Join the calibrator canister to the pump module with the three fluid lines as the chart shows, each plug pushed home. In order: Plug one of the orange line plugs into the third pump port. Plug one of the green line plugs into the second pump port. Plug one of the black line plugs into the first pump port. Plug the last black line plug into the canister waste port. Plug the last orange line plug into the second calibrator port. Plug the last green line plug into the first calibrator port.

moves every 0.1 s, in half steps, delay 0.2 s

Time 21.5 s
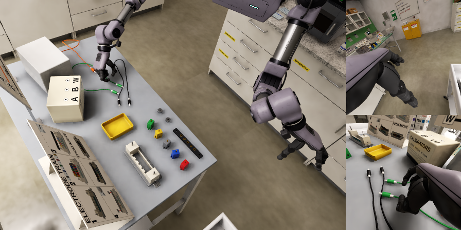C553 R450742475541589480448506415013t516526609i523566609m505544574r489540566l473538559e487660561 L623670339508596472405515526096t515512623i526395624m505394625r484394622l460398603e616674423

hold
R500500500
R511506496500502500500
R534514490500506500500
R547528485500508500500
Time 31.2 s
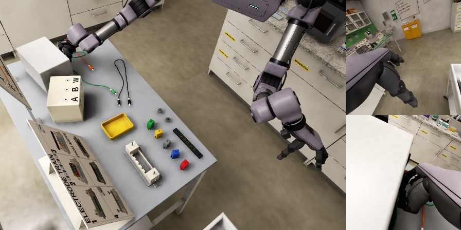C553 R389739497490596475437513577003t516532608i522555610m505545564r488543557l472540552e481669527 L623670339508596472405515526096t515512623i526395624m505394625r484394622l460398603e616674423

R497498496500502500500t502509496i499491494
R496498494500506500500t503514493i499486491r500499500
R494496490500510500500t504519490i499482487
R491496487500512500500m500500499l500501499
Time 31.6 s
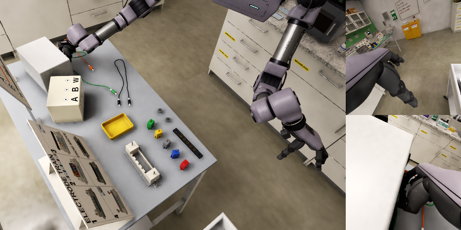C553 R389739497490596476438513577002t516532608i522555610m505545564r488543556l472540552e481669526 L623670339508596472405515526096t515512623i526395624m505394625r484394622l460398603e616674423

R488494483502512501500t504520490r500501499
R486494478502512501500
R484492474500512500500i499481487
R482492473498510499500
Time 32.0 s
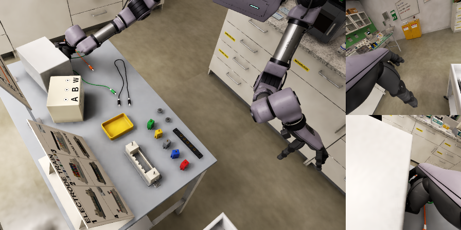C553 R389739496488597478444512582002t514533608i522555610m505545563r488543556l472540551e480668521 L623671339508596472405516526096t515512623i526395624m505394625r484394622l460398603e616674423

R483492476499506502500
hold
R491494482t506517491
hold
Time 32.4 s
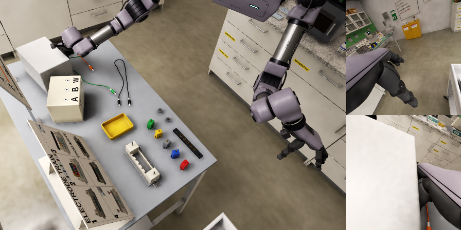C553 R387739494488597479449512585001t512534608i522555611m505545563r488543556l472540551e478667514 L623671339508596472405515526096t515512623i526395624m505394625r484394622l460398603e616674423

hold
R496498494499494502500t506513493i499485490
R502500501499488502500t502505498i499495497
R504500506499486502500t500499500i500501500
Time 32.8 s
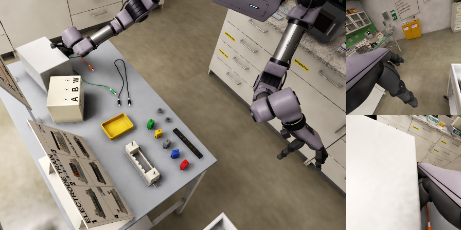C553 R387739494488597478449513585000t511535608i522555611m505545563r488543556l472540551e478666514 L623671340508596472405515526096t515512623i526395624m505394625r484394622l460398603e616674423

R507500508500486500500i500501500
R514500518500488500500
R520496528500490500500t500499500
R523488531500492500500t500497500i500502500
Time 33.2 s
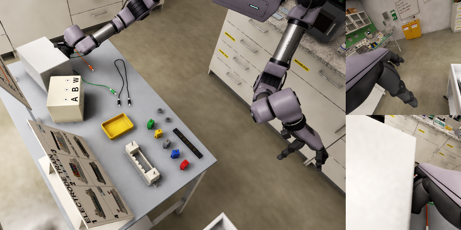C553 R388739495489597476440513579002t511533608i522557611m505545563r488543556l472540551e480668521 L623670339508596472405515526096t515512623i526395624m505394625r484394622l460398603e616674423

R520480528t501494500i501507499m500499502r500499502l500499502
R513484515t502491502i501510499m500499506r500498506l501498505
Rt503494501m500498507r500497506l501497505
Rt503498500m500499507r500498507l500498505
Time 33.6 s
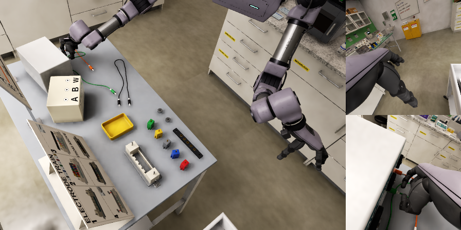C553 R392736501490597476437512577008t511529608i522560610m505544564r488543557l472540552e482668534 L623670339508596472405515526096t515512623i526395624m505394625r484394622l460398603e616674423

Rt502501499m500500505r500499505l500499504
R503496499m500501504
R517476497t501501500l500500502
R537456492r500500501
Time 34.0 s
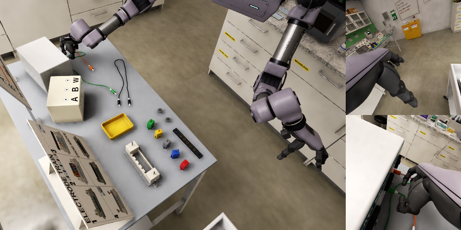C553 R392736501490596476437513577014t515526608i523566610m505543572r489540565l473537558e482668536 L623670339508596472405515526096t515512623i526395624m505394625r484394622l460398603e616674423

R570454476497494501500
R602462454496484503500
R625474441494472504500
R625488436493464505500
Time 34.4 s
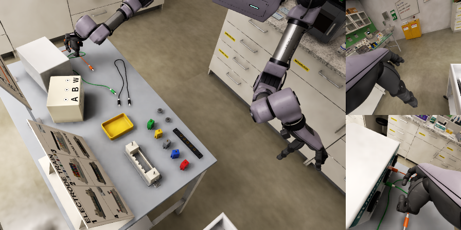C553 R402728497489596474435513575013t515527608i523567610m505544574r489540566l473537559e483666545 L623670339508596472405515526096t515512623i526395624m505394625r484394622l460398603e616674423

R625498432490456506500
R625506430488452507500
R625512430487450509500
R624516429488450510500
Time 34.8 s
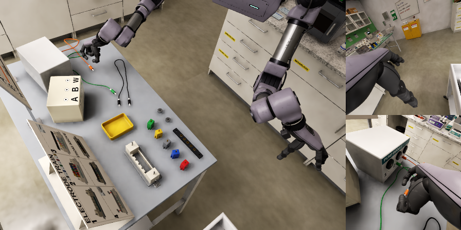C553 R428725484492594468417512554013t515527608i523567610m505544574r489540566l473537559e496670554 L623670339508596472405515526096t515512623i526395624m505394625r484394622l460398603e616674423

R622524428488450510500
R621532425487452509500
R613544433489460508500
R604552437490468506500
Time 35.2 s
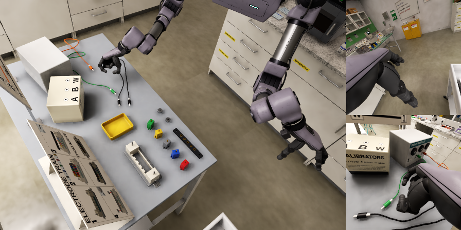C553 R453729469499591459403508522013t515527608i523567610m505544574r489540566l473537559e520680553 L623670339508596472405515526096t515512623i526395624m505394625r484394622l460398603e616674423

R578556454494480504500
R544552473497490501500
R519534489
R506514496
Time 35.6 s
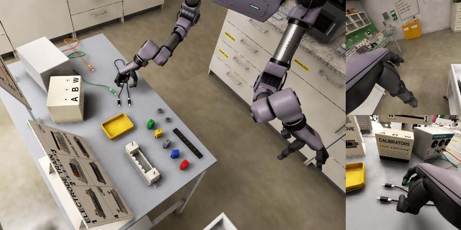C553 R472739458503589455400505503013t515527608i523567610m505544574r489540566l473537559e543684545 L623670339508596472405516526096t515512623i526395624m505394625r484394622l460398603e616674423

hold
hold
R505508476
R509520455
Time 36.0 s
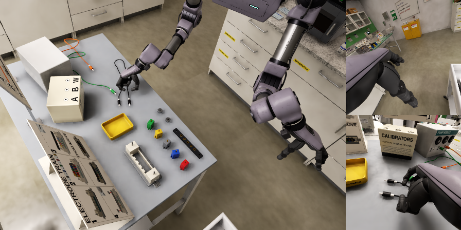C553 R473742457504589455400505502013t515527608i523567610m505544574r489540566l473537559e545685543 L623670339508596472405515526096t515512623i526395624m505394625r484394622l460398603e616674423

R510534447
R507542463
R503542479
R502532492
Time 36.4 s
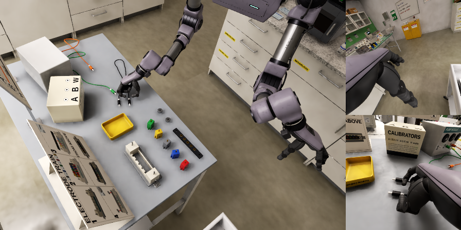C553 R475747449504589454400505502013t515527608i523567610m505544574r489540566l473537559e546686535 L623670339508596472405515526096t515512623i526395624m505394625r484394622l460398603e616674423

R500518500
hold
hold
Ri500498500
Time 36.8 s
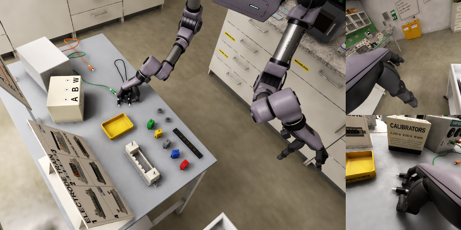C553 R475752447504589454400505502013t516527608i523566610m505544574r489540566l473537559e545687532 L623670339508596472405515526096t515512623i526395624m505394625r484394622l460398603e616674423

Rt499504501i499495500
hold
Ri499495500
Ri499495500
Rt499502500i499495500
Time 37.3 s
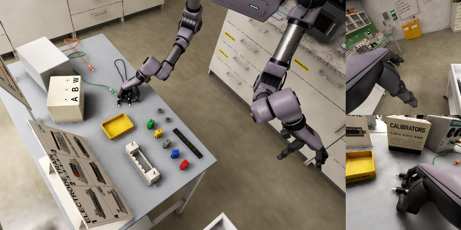C553 R475752447504589454400505502009t516528608i522562610m505544574r489540566l473537559e545687532 L623670339508596472405515526096t515512623i526395624m505394625r484394622l460398603e616674423

Rt499502500i499495500
Rt499503501i500495500
Rt499500500i500498499
Rt500504499i500496497m500500498r500500498l500500499
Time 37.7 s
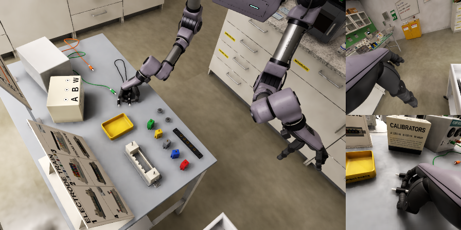C553 R475752447504589454400505502005t516530608i522557610m505544574r489540566l473537559e545687532 L623670339508596472405515526096t515512623i526395624m505394625r484394622l460398603e616674423

R501502503t500507497i499493495m500500497r500500497l500500497
R501496503t500508497m500500497
R501484503t500509497i499491495m500500497r500500497
R500470500t501506499i500494498m500500497r500500497l500500498
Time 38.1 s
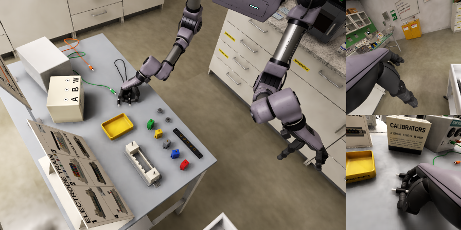C553 R475752447504589454400505502003t516531607i522555609m505544572r489540564l473537558e545687532 L623670339508596472405515526096t515512623i526395624m505394625r484394622l460398603e616674423

R500460500t502504500i500496499m500500497l500500498
R500454500m500500497r500500497l500500498
R500462500m500500497l500500498
Rm500500497r500501498l500501498
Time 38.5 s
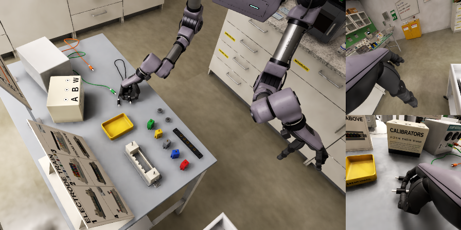C553 R475747447504589454400505502003t515532608i522555610m505544569r489540561l473537555e547687533 L623670339508596472405515526096t515512623i526395624m505394625r484394622l460398603e616674423

hold
hold
R497496501t501505498m500501499r500501499l500501499
R486482511500506500500
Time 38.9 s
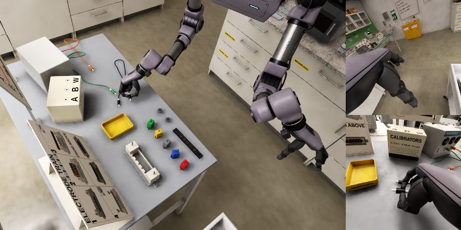C553 R475742447504589455400505502003t516531609i522555610m505544565r488541558l473538553e547687533 L623670339508596472405515526096t515512623i526395624m505394625r484394622l460398603e616674423

R469468527498512499500
R443464548499522497500
R421468566499532497500
R409476573499540497500l500501500
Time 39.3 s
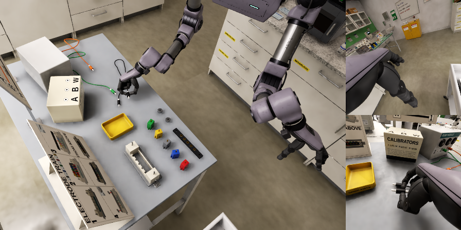C553 R472739450502589454400506506003t516531608i522555610m505545564r488542558l473539552e545686535 L623670339508596472405515526096t515512623i526395624m505394625r484394622l460398603e616674423

R408484575499544497500t501506498i499495497r500501499l500501499
R408492575497548496500t501507497i499494496m500500499
R403496575497550496500t501508497i499493496
R402500572499550497500t502509496i500492495r500500499
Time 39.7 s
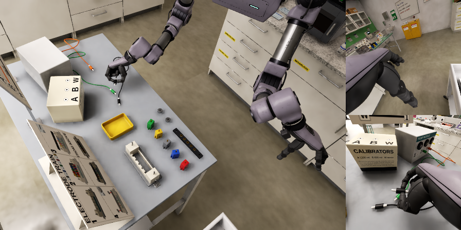C553 R455734464493588453405508531003t516532608i522555610m505545564r488542557l472540552e530684545 L623670339508596472405515526096t515512623i526395624m505394625r484394622l460398603e616674423

R401502572500550496500i499491495
R402508568500548496500
R399514566499546497500m500500499
R398520555501538498500t502509496
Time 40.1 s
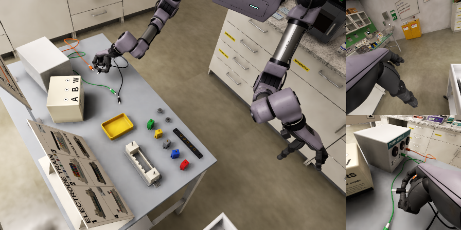C553 R434733479479588457422512561002t515532608i522555610m505545563r488543556l472540551e512679550 L623670339508596472405515526096t515512623i526395624m505394625r484394622l460398603e616674423

R400524540501532498500
R420522514501520498500
R444518492
R473512487500502500500
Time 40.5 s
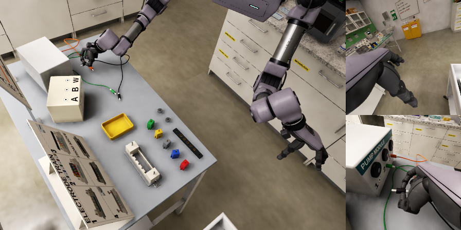C553 R413737491470588463442514580002t515532608i522555610m505545562r488543556l472540551e498675546 L623670339508596472405515526096t515512623i526395624m505394625r484394622l460398603e616674423

R493506492
Rt502508497i499493496
Rt502505498i499496498r500501500
Rt502504498i500497498m500500501
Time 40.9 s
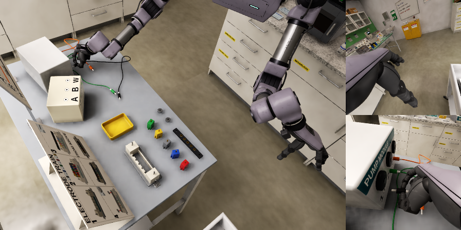C553 R405740490469588464446514583002t515532608i522555610m505545562r488543556l472540551e495676538 L623670339508596472405515526096t515512623i526395624m505394625r484394622l460398603e616674423

Rr500500501
hold
R495500496503502499500m500500501l500500501
R487502489504506495500
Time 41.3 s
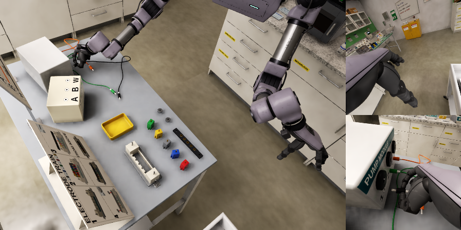C553 R405740490469588464446514583003t516532608i522555610m505545563r488543556l472540551e495676538 L623670339508596472405515526096t515512623i526395624m505394625r484394622l460398603e616674423

R484502483505506494500
R486500484
R489500486
R488500488
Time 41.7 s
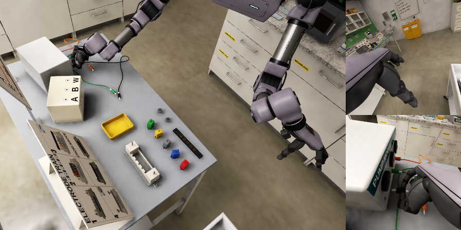C553 R403740488470590467449514585003t516532608i522556610m505545564r488543557l472540552e493676533 L623670339508596472405515526096t515512623i526395624m505394625r484394622l460398603e616674423

R490500488
hold
Ri499495497
R496498498500500500500t502506498i499494497m500500499l500500499
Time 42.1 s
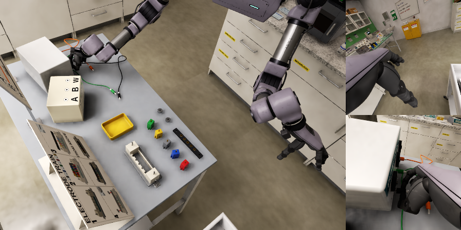C553 R401740486470590468449513585003t516532608i522555610m505545564r488543557l472540552e492676528 L623670339508596472405515526096t515512623i526395624m505394625r484394622l460398603e616674423

Rt502507497i499493496r500500499
R495498496500504500500t503512495i499488493
R495498491500508500500t504517492i499484489
R493496488500512500500i499484489
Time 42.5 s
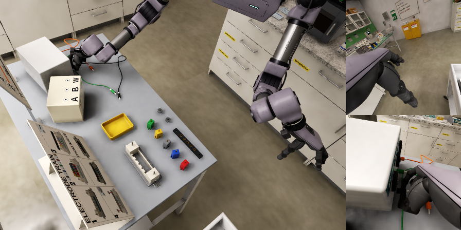C553 R401740486471590468449513585003t515532607i522555610m505545563r488543557l472540551e492676528 L623670339508596472405515526096t515512623i526395624m505394625r484394622l460398603e616674423

R492494485500512500500t505519491i499483490
R489494481499512502500
R486494478499512502500
R483492476499510502500
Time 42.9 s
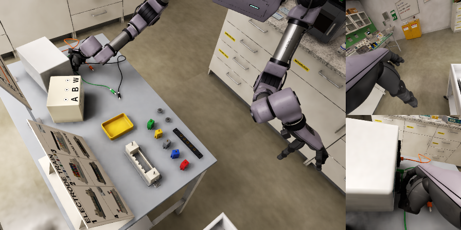C553 R401740485469590471455513589001t514533607i522554609m505545563r488543556l472540551e491676524 L623671339508596472405515526096t515512623i526395624m505394625r484394622l460398603e616674423

R483492476500506500500
R484494479499504502500
R485494480t506516492i499482488
hold
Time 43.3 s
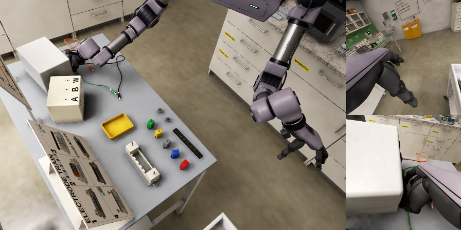C553 R399740484467591474462513592000t512534607i522555610m505545563r488543556l472540551e490675518 L623671340508596472405516526096t515512623i526395624m505394625r484394622l460398603e616674423

hold
R489494481497498501500t506515493i498483489
R494498490497492501500t503507497i499491495
R497500496497486501500t501500500i500499500
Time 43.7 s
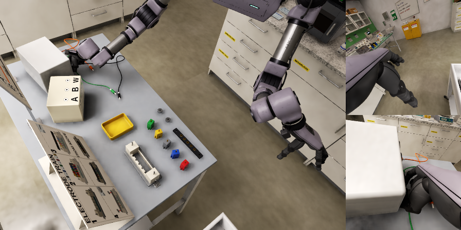C553 R399740483466590474463512592000t511535607i522555609m505545563r488543556l472540551e490675517 L623671340508596472405515526096t515512623i526395624m505394625r484394622l460398603e616674423

R500500500500484500500t500499500i500501500
R503500504500486500500i500499500
R511498514500486500500i500499500
R519494525500488500500t501499500i500500499
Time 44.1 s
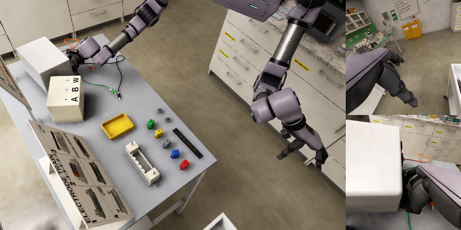C553 R399740483468590471456513589002t511534607i522556610m505545563r488543556l472540551e491676522 L623671339508596472405515526096t515512623i526395624m505394625r484394622l460398603e616674423

R526488528t500495501i500504499
R523480525t502491500i501511499m500499505r500498504l500499504
R514486513500498500500t503493501i501510500m500498507r500497506l501498505
R504494506t504497500i501506500m500499509r500498508l501498506
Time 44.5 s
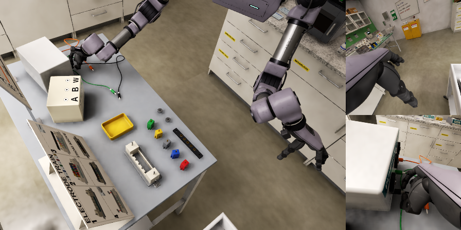C553 R403738487470590469450513585004t511532607i522557609m505545563r488543556l472540551e492676531 L623670339508596472405515526096t515512623i526395624m505394625r484394622l460398603e616674423

Rt503501501m500500506l500499504
Rm500501504r500500504l500500503
R502496501l500500502
R513478502
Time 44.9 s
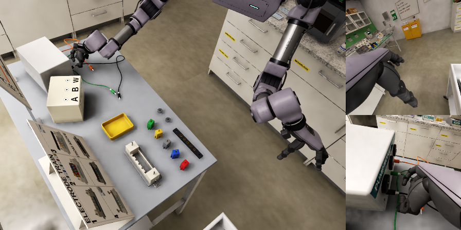C553 R404736489470590468449513585014t515526608i523566609m505543572r489540564l473538557e493675536 L623670339508596472405515526096t515512623i526395624m505394625r484394622l460398603e616674423

R530458499500498500500m500500501r500500501
R558450486504480500500
R585454472509460500500
R593470465511446501500
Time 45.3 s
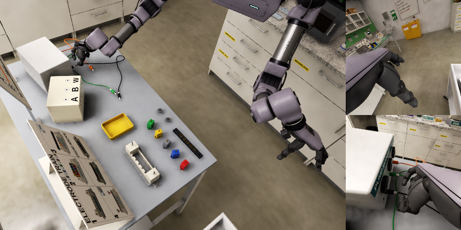C553 R407732489470590468449513585013t515527608i523566609m505544574r489540566l473538559e493674539 L623670339508596472405515526096t515512623i526395624m505394625r484394622l460398603e616674423

R587486462513440502500
R577498462513436502500
R574502463513434500500
R568508466513436500500
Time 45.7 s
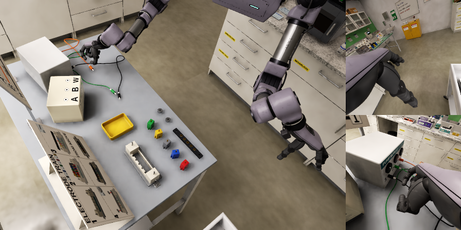C553 R425725483480592467423507564013t515527608i523566609m505544574r489540566l473538559e501675550 L623670339508596472405515526096t515512623i526395624m505394625r484394622l460398603e616674423

R566512465513436502500
R568520462513436502500
R570526461511438501500
R573540460511438501500
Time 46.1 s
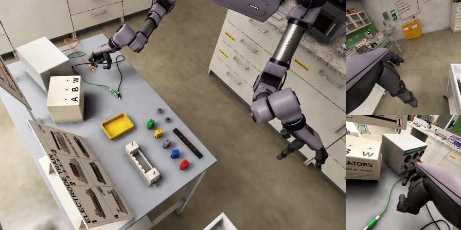C553 R440727476494596471403501523013t515527608i523566609m505544574r489540566l473538559e511677554 L623670339508596472405515526096t515512623i526395624m505394625r484394622l460398603e616674423

R573554460511442501500
R554558471509462500500
R531552482503480499500
R512532495500492500500
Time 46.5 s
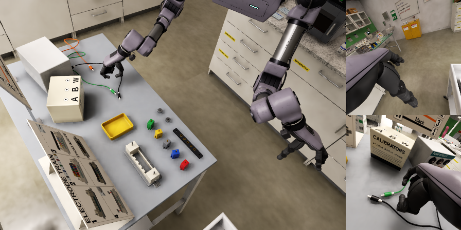C553 R455735468504598479402500480013t515527608i523566609m505544574r489540566l473538559e522681551 L623670339508596472405515526096t515512623i526395624m505394625r484394622l460398603e616674423

R502512501
hold
hold
R505508476
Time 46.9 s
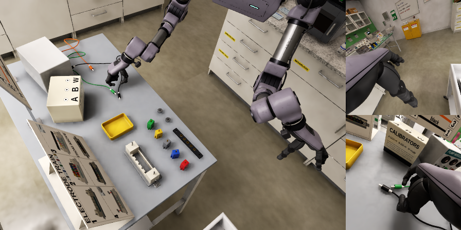C553 R459742466506598482404500471013t515527608i523566609m505544574r489540566l473538559e527683548 L623670339508596472405515526096t515512623i526395624m505394625r484394622l460398603e616674423

R509516453
R512530444
R509542458500498500500
R506542478
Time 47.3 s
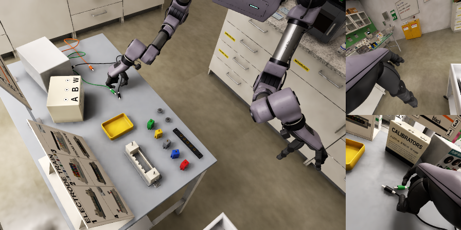C553 R460743461506598481404500471013t515527608i523566609m505544574r489540566l473538559e528685543 L623671339508596472405515526096t515512623i526395624m505394625r484394622l460398603e616674423

R504532493t500501500i500499500
R502518501t500504500i499496500
R504506502
R509500504498500499500i500495500
